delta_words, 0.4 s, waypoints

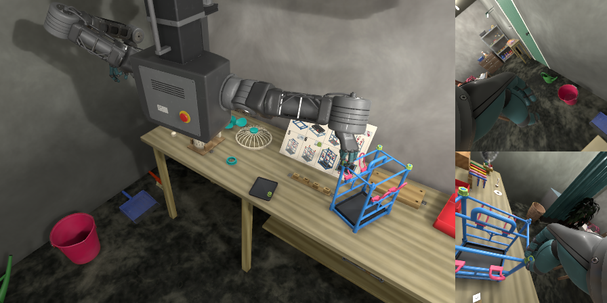R 445 786 891, 0 100 -1, 15 -1 -99, 8, tips 12 35 124, 24 55 125, 6 62 126, -10 43 56. L -544 625 1368, -1 100 0, 77 1 63, 26, tips 15 -26 124, 24 -68 126, 6 -67 125, -10 -40 66. Base. Camera 1078, -2 63 78, 100 3 0

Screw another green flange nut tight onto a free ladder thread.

R up 1 ccw 5 open 5t500496500i500503500m500503500r500500500 L right 0 open 1t500501500i500499500m500499500r500500500 B500500500
